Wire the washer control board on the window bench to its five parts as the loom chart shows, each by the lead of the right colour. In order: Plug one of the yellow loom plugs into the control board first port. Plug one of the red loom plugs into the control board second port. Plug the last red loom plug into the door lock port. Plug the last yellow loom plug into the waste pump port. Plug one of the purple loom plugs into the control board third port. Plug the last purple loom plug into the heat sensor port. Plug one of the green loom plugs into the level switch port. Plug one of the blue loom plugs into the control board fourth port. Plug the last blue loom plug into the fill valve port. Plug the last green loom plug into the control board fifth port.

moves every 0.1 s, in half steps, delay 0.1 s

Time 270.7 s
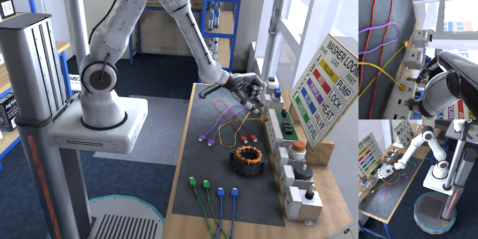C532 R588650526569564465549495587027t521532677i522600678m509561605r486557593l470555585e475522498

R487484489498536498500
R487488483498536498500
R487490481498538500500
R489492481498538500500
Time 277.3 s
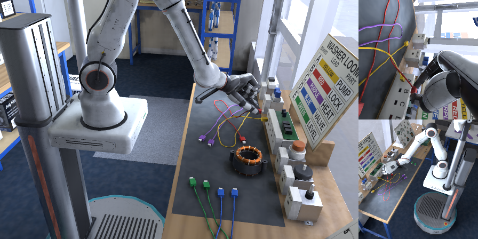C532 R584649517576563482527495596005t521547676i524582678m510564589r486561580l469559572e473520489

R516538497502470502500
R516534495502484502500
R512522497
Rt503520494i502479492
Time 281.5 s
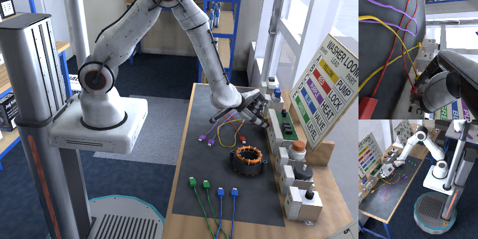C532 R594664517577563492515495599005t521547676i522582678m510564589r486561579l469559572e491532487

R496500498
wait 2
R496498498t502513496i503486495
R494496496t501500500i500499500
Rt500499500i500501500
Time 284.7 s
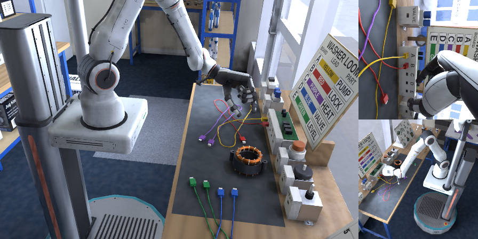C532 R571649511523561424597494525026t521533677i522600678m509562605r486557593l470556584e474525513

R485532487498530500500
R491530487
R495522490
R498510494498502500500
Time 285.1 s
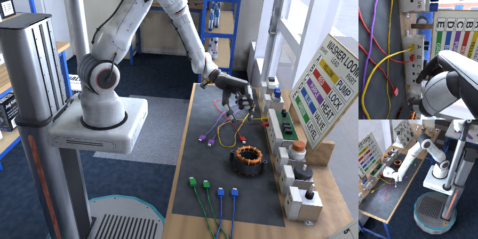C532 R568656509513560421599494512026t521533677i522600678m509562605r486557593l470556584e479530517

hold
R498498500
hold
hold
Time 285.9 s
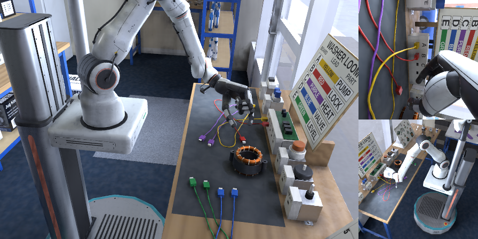C532 R569662506514560421599495513024t521535677i522599678m509561605r486557593l470556584e482533518

R501548476t500501500i499500500m500500501r500500501l500500501
R499536482t500506499i500494499m500500499r500500499l500500499
R499522488t499495501i499503501m500500502r500500502l500500501
R499516490
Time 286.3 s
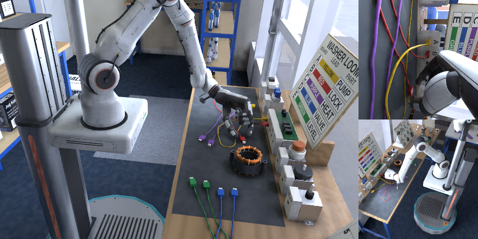C532 R569671502515560421599495515016t522540676i522595677m509561604r486557593l470556584e487538519

R498510494
R498506498
R498502498
hold
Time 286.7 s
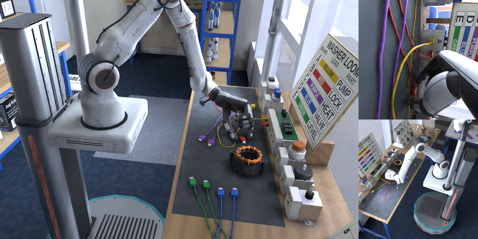C532 R569672502515560421599495515022t520536676i521598678m509561605r486557594l470556585e488539519

Rt502498500
hold
Rt502502501i500496500
Rt502503501i500494500
R496500500t501504500i500493499
Rt501506500i500493500
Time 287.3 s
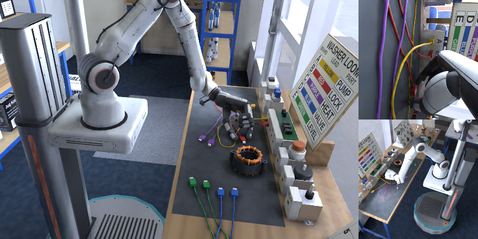C532 R569672502515560421599495515018t520538677i522593678m509561605r486557594l470556585e488539519

Rt502506500i500494500
Ri500495500
Rt502506500i500494500
Rt502507500i501494500
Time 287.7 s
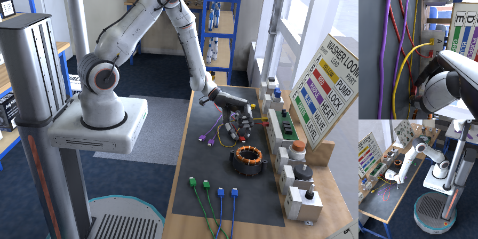C532 R569672502515560421599495515010t519542677i522586678m509561605r486557594l470556585e488539519

Rt502507500i501494500
Rt502504499i500498499
Rt503513496i502488496m500500498r500500498l501500499
Rt504524492i504478492m500500496r500500496l501500496
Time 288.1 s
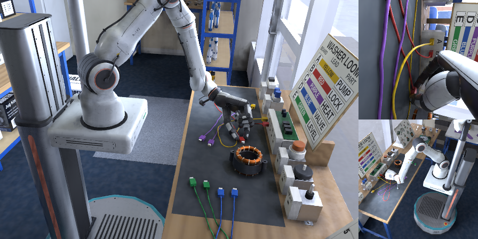C532 R569672502515560421599495515005t519545677i522582678m509561605r486557593l470556584e488539519

Rt505532489i505471488m500499495r500500496
Rm500500495r500500496l501501496
R498498500t505530490m500500495r500500496l501501496
R498486506m500500496r500500496
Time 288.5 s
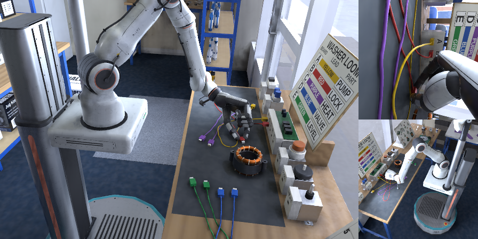C532 R569672502515560421599495515003t519547677i522581678m509562599r486557588l470557579e488539519

R497470514m500500496r499501496l500501497
R499452526m500500496r499501496l500501497
R500442536500498500500
R503436552500488502500m500500496r500501496l500501497
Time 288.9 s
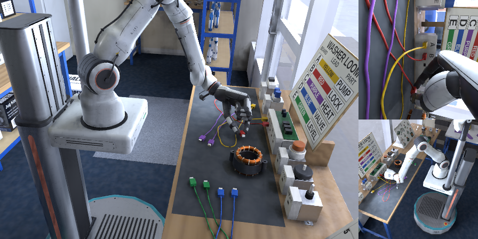C532 R569663507516560422599494516003t519547677i523581678m509562594r486558583l470558575e483534519

R508436567500478502500
R512444577500470500500m500501497r500502498l500501498
R515454583500466500500
R515468583502464500500m500502498r499502499
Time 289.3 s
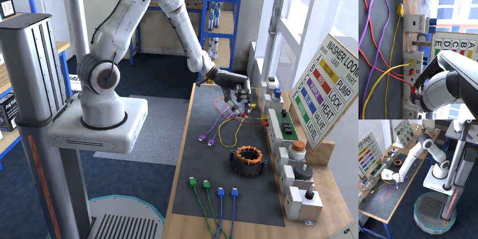C532 R573652524531560426593495536004t519547677i523581678m510563591r486559580l469559573e474528517

R518476579502462500500
R516482575502462500500
R516486571502464500500
R516490571502462500500
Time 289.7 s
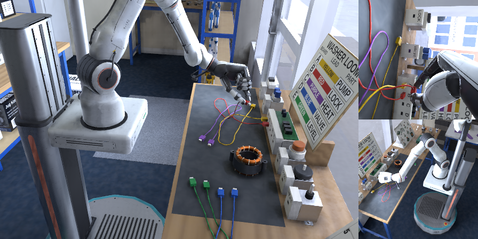C532 R577647542550559437580496559004t519547677i523581678m510564589r485560580l469559573e471526517

R516494569504462500500
R514496567504462500500
R516496567504462500500
R518498571504460500500
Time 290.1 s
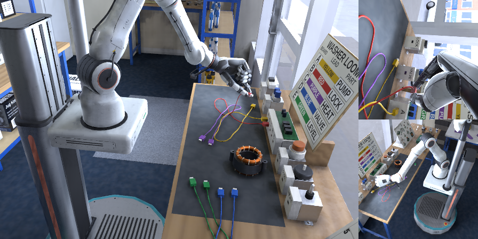C532 R583646561567560455558496581004t519547677i523581678m510564589r485560580l469559573e472526517

R520500571504460500500
R520502571504462500500
R522502575502462500500
R523506583502462500500
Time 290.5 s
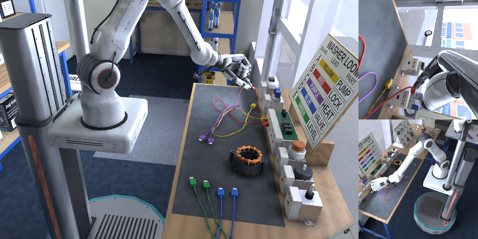C532 R587647576576559473537496593004t519547677i523581678m510564589r485560580l469559573e476529518

R525510588504464500500
R525514582504468502500
R526518572504474502500
R525524554
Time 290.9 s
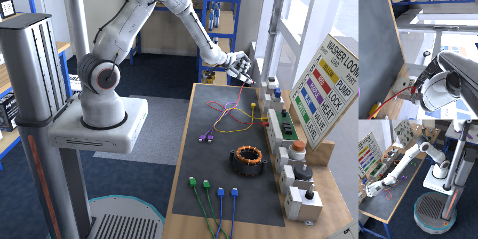C532 R593650595579560490515496599004t519547677i523581678m510564589r485560580l469559573e482536522

R524528539504494500500
R521526523
R516522509
R508514498
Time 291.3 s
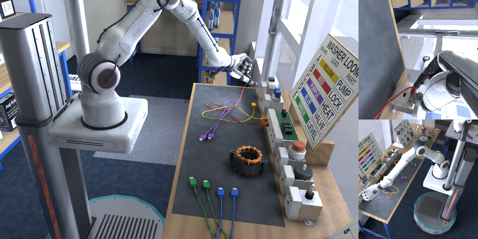C532 R598656601579560492513496599004t519547677i523581678m510564589r485560580l469559573e487542526

hold
hold
hold
hold
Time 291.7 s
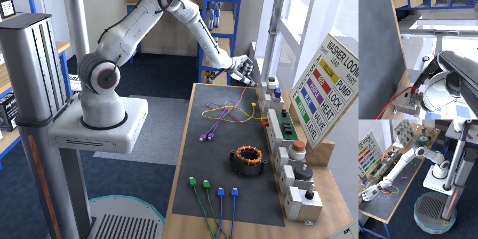C532 R598656601580560493513495599004t519547677i523581678m510564589r485560580l469559573e488543526

R500508500502502500500
R500518500
R500522500502504498500
R502520500502504498500
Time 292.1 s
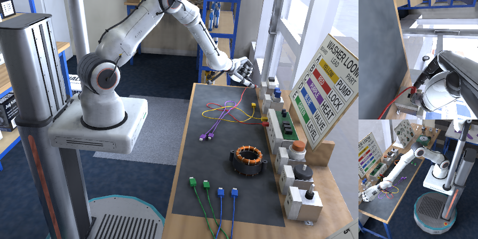C532 R599660601580560492515494599004t519547677i523581678m510564589r485560580l469559573e489545528

R504520500502504498500
R506516500
R506508500
R506502498
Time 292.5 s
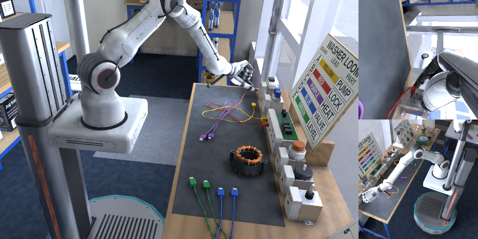C532 R600664602580560491516493598004t519547677i523581678m510564589r485560580l469559573e491549529

R508496496
R506496496
R506498498
R504498498
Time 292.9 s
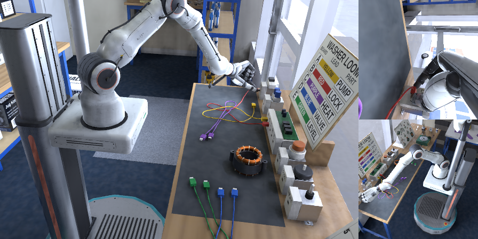C532 R602664602580560491516493598004t519547677i523581678m510564589r485560580l469559573e492550529

R506498496
R508498496
R508498496
hold
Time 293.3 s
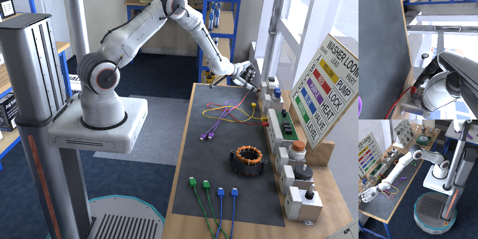C532 R603664601580560491516493598004t519547677i523581678m510564589r485560580l469559573e492550529

hold
R504498498502502500500
R508498498
R512498499
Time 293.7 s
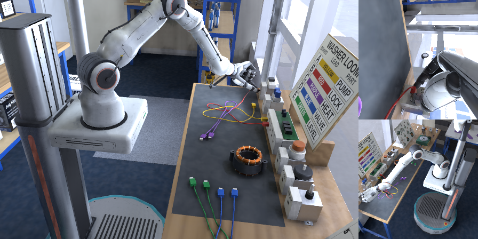C532 R603664601580560491517492598004t519547677i523581678m510564589r485560580l469559573e492550529

R514498497500502500500
R516498497
R516498497
R516498495
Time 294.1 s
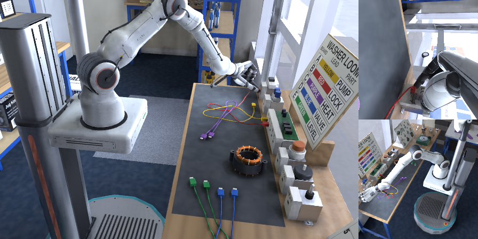C532 R605664601579560490518493598005t519547677i523581678m510564589r485560580l469559573e493551529

R518500495
R500498498500500500500
hold
R502500498
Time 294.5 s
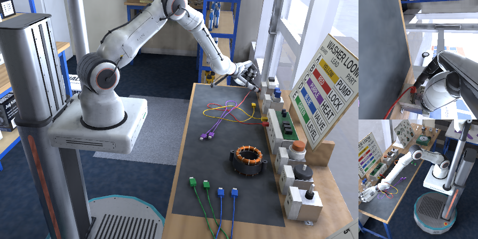C532 R605664601579560490518493598005t519547677i523581678m510564589r485560580l469559573e493551529

hold
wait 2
R502500498502500498500
R498500498
R494498498
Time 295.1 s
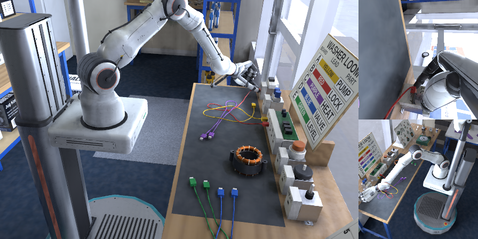C532 R605664601579560490518492598005t519547677i523581678m510564589r485560580l469559573e493551529

hold
hold
Rt504523493i503478492
R494496494t501508498i501493498
Rt500499500i501500500
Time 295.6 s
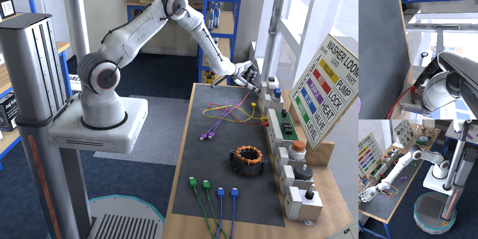C532 R605664601580560490518492598005t519547677i522582678m510564589r485560580l469559573e493550529

R496496496t500498500i501500500
Rt501497500i500500499
Rt501497500i500501499
Rt501495500i499505499m500499502r500499502l500499502
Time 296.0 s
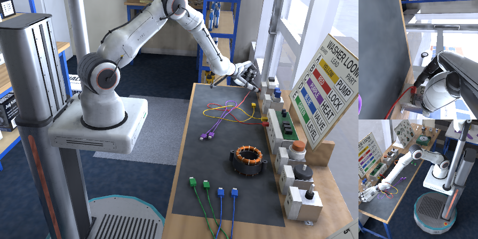C532 R604664601579560490518492598009t519544677i523585679m510564589r485560580l469559573e492550529

Rt501491500i498512499m499501505r500498506l500500504
Rt501489500i498516500m499500507r500499505l500498504
Rt501493500i499510500m500496508r500498509l502496505
Rt501497500m500498509l501497505
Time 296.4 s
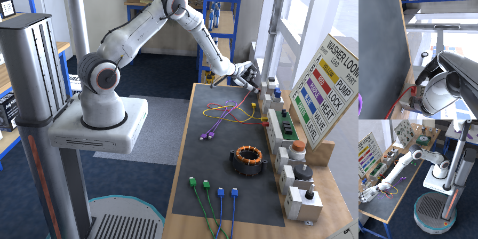C532 R604664601579560490518492598026t520534677i521599678m509564595r486559585l468558577e492550529

Rr500499507l501500503
R494490500m500501505r500500503l501500502
R488478499r500500502l501500503
R480462497500494500500m500500502
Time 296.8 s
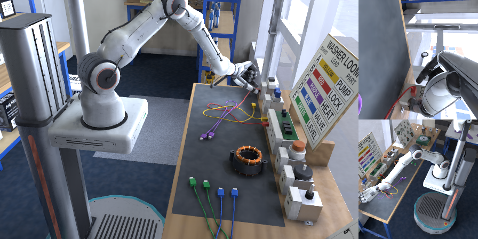C532 R604663601580560490518492598027t521533677i521601678m509562604r486557593l470555581e491549529

R476452491500484504500l500500502
R479454487500480506500l500500502
R487468483500480506500
R491480483500482506500
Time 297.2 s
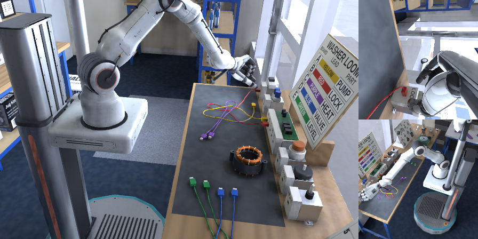C532 R599654600579561499507493600027t521533677i521601678m509562605r486557594l469555584e489541522

R493482484500484506500
R493480480500482506500
R493482474500476506500
R494486468500474508500
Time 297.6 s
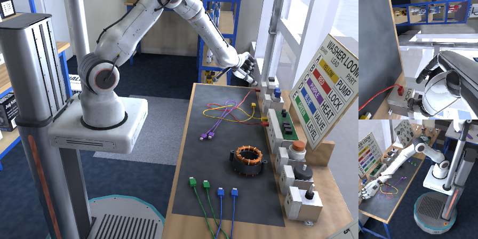C532 R598650597577564510493493600027t521533677i521601678m509562605r486557594l469555585e489538517

R496486464499470510500
R496488462499468510500
R496492458497466510500
R496494458495464510500
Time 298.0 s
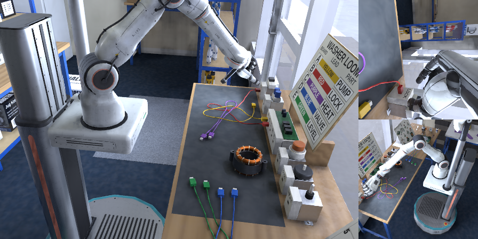C532 R596648591569568526471493595027t521533677i521601678m509562605r486557594l469555585e493538509

R498494460495464510500
R498496460495466510500
R498498460496466508500
R498498460496466508500
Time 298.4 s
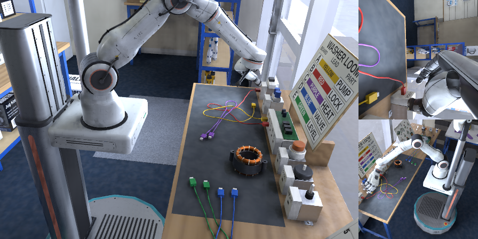C532 R595647583556572540447494585027t521533677i521601678m509562605r486557594l469555585e499542504

R498498462494464508500
R500498460494464508500
R498500460494466508500
R498502458494466506500
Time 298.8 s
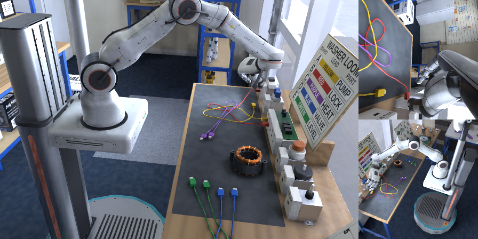C532 R595647576541576550427495568027t521533677i521601678m509562605r486557594l469555585e506551501

R496504456492464506500
R497508454492466506500
R496518458494472504500
R498526460494476502500
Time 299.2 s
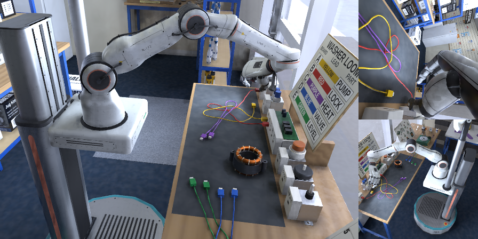C532 R593648567525580554412495548027t521533677i521601678m509562605r486557594l469555585e513563500

R499530474496484502500
R499526490
R498516498
hold
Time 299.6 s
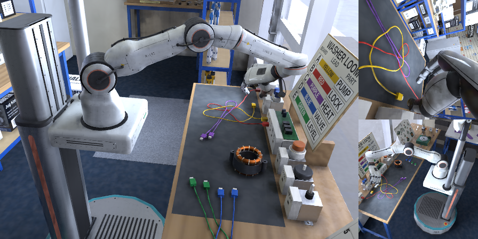C532 R593655563519582555408495539027t521533677i521601678m509562605r486557594l469555585e516570500

hold
hold
R498506504504508498500
R500514508508514496500
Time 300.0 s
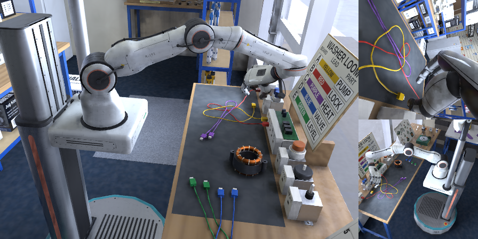C532 R593655563521581555409495542027t521533677i521601678m509562605r486557594l469555585e516569500

R502518506508516494500
R502518506508516492500t501503500i500498500
R501522512510516493500t501504500l501500499
R505528516510518493500t501511498i501490498m500500497r500501497l501501497
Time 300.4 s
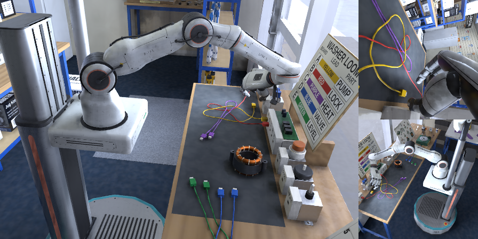C532 R595661566532575557416495553022t521537677i521599678m509562605r486557594l470555584e514564499

R507532516510518495500t501518496i502482496m500500495r500500496l501501496
R505532516510518495500t500497500i500500501m500500502r500500501l500500501
R501530514506512494500i499507502m499500503
R499528510
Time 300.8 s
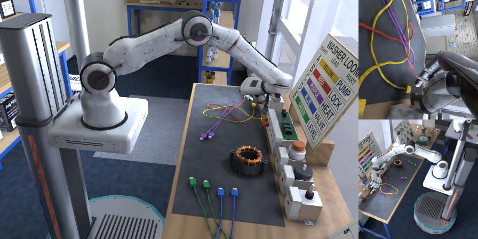C532 R597667570540571558421495562017t522540676i522595678m509561604r486557593l470556584e514564499

R500522506m500500501
R500516504t499496501m500500501
R500508502
R500504500t499496501
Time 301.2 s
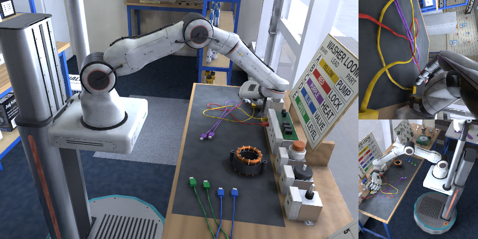C532 R597672571541571557421495562021t522537677i522597678m509562606r486557594l470556585e515566500

R500502500t499496500
Rt500495500
hold
hold
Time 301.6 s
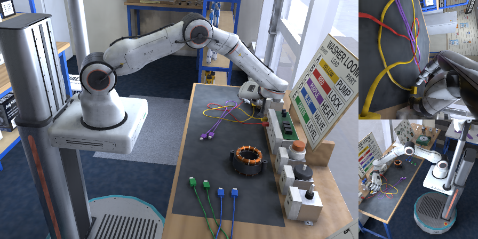C532 R596672571542571557422496562022t521537676i522597678m509562606r486557594l470556585e515566500

R502498498t500500501i499498500
R504498498502498502500t501504501i500495500
Ri500495500
Rt500505500i500495500
Rt500505500i500495500
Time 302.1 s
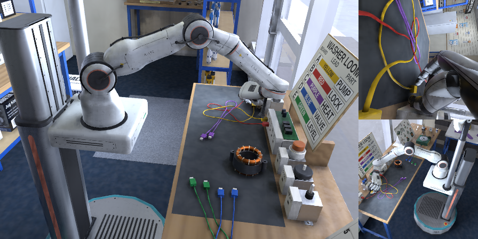C532 R597672571541571558422495562015t521541677i522593678m509562606r486557594l470556585e515567500

Rt500505500i500495500
Rt501505500i500494500
Rt501506500i500494500
Rt501506500i500494500
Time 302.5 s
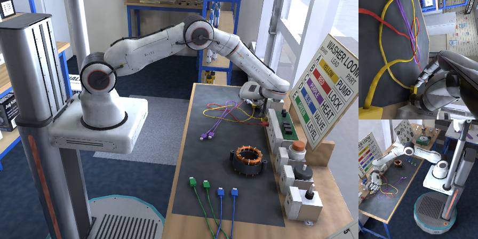C532 R597672571541571558421495561008t520546677i522588679m509562606r486557594l470556585e515567500

Rt502505498i501495498m500500499
Rt502511496i502489496m500500496r500501496l501500497
Rt503516494i503484494m500499495r500500496l501501496
Rt502510497i501492497m500500495r500500496
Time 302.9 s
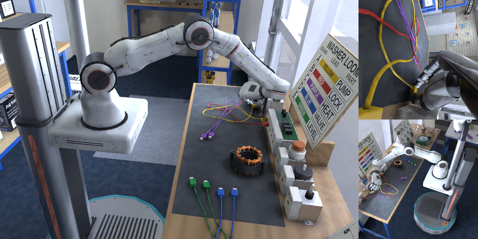C532 R597672571541571558421495561004t521548676i522585678m509562603r486558592l470556583e515567500

Rt501507498i501494498m500500495r500500496l501501496
Rm500500496r500500496
R498496500t501508498i501492498m500500496r500501496l501501497
R494484500t501509498m500500496r500501496l500501497
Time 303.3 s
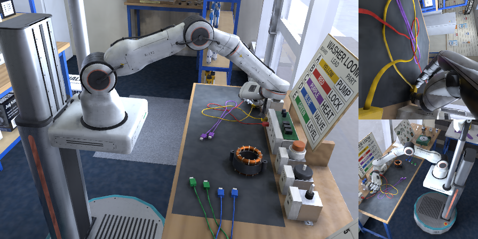C532 R597672571540571558421495561004t521548676i523585678m509562597r486557587l470557578e515567500

R488466497i501491498m500500496r500501496l500501497
R478450491500502500500i501491497m500500496r500501496l500501497
R471442484500508500500m500500496r499501497l500501497
R465444478500518500500t501510497i501490497m500501497r499501497
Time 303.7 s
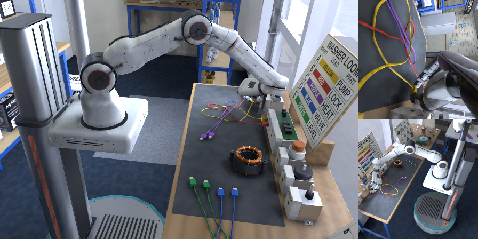C532 R593663570542571557423495564004t521548676i522585678m509562592r486559581l469559574e510557499

R461452474500530500500t502512496i502488496m500501497r499502498
R460462470500536500500t501515496i502486496m500502498
R462472468500536502500t502516495i503483494r500502499
R468478468500536502500t502518494i503481493
